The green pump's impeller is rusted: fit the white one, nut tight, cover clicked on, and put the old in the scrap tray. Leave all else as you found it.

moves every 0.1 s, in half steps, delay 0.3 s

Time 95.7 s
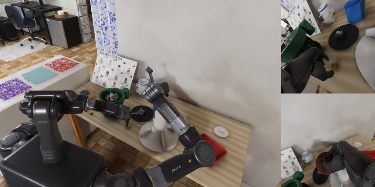C537 R525640450468562572592500540011t514529624i515565626m507545563r490543556l478542551e561649352 L483718459500600500506500400022t515479624i515427625m507457574r490460566l479461559e407652434

L499536499t500494499i500505499m500500499r500500499l500500499
L499544499t499500500i500501500m500500501r499500500l500500501
L500536500t500501500r500500501l500500501
L500520500r500500501
hold
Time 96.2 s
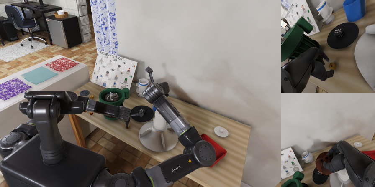C537 R525640450468562572592500540011t514529624i515565626m507545563r490543556l478542551e561649352 L483723459500600500506500400018t515476624i515429625m507457573r490460565l479461559e407654434

Ll500500499
hold
Lt500497500i500501500
Lt500495500i500507500
Li500509500
Lt500496500i500504500
Lt500497500i500504500
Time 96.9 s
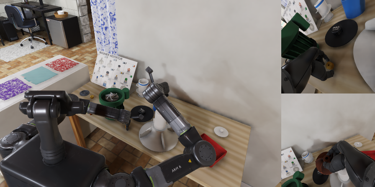C537 R525640450468562572592500540011t514529624i515565626m507545563r490543556l478542551e561649352 L484727459500600500506500400020t515478624i515428625m507457575r490460566l478461559e408658433

Rt504522493 Lt500501500i500501500
Lt500496499i500506499m500500499r500500499
Lt500490497i501511497m500500497r500500497l501500497
L497494497t501486497i502513496
L497476497t501487497m500500497r500500497e500482503
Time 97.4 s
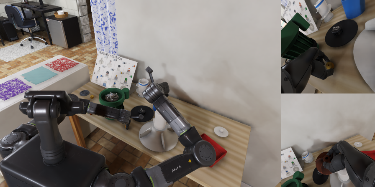C537 R525640450468562572592500540011t514529624i515565626m507545563r490543556l478542551e561649352 L484727459500600500506500400013t515474624i515435626m507457575r490460566l478461559e408658433

L497452500t501486497i502513496m500500497r500500497l501499497
L496426504500498500500m500500497r500500497
L491406508500494500500m500500497r500500497
L486398514500486500500m500500497r500500497l500500498e496446504
L482394518500478500500e499444501
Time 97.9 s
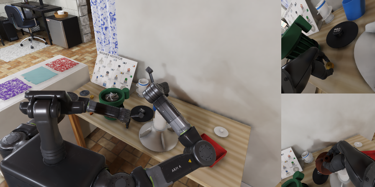C537 R525640450468562572592500540011t515529624i515565625m507545563r490543556l478542551e561649352 L484723459500600500506500400010t515472624i515437625m507457570r490460562l479461556e408654434

L479394521500474500500m500500497r500499498l500499498e501448499
L477396525500474500500e501450496
L473398530500476500500e503450494
L469402534500474500500m500499498r499499499l500499499
L457420548500472500500
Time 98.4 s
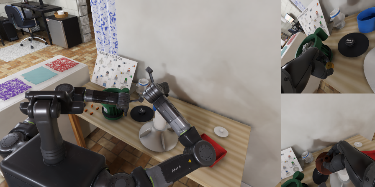C537 R525640450468562572592500540011t515529624i515565625m507545563r490543556l478542551e561650352 L480697463500600500521500402010t515472624i515437625m507457566r491460558l479460552e406641435

L444440563499470501500
L434466576499470501500r500499499
L433488580501474501500
L434504576503476500500e490504504
L444510563503480500500e493502501
